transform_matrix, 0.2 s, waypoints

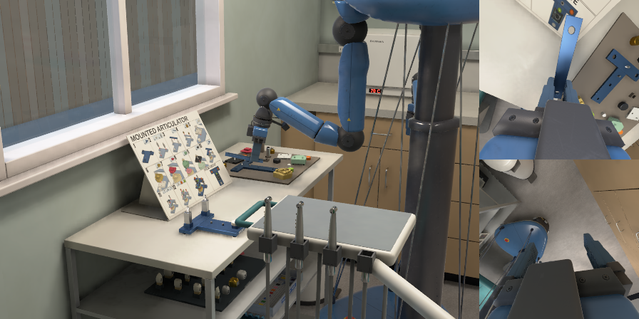R 318 -456 883, 0 0 -100, 0 -100 0, 94. L 337 412 913, 16 12 -98, 79 -62 5, 22. Base. Camera -1419 1698 1563, 79 -55 -29, -57 -82 -1
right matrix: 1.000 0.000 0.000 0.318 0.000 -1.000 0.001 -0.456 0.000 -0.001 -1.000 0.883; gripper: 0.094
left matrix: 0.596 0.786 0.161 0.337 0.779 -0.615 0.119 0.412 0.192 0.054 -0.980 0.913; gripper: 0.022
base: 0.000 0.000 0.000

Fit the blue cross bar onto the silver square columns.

right matrix: 1.000 0.000 0.000 0.319 0.000 -1.000 0.000 -0.456 0.000 0.000 -1.000 0.883
left matrix: 0.439 0.884 0.164 0.293 0.872 -0.463 0.160 0.442 0.217 0.073 -0.973 0.914; gripper: 0.013
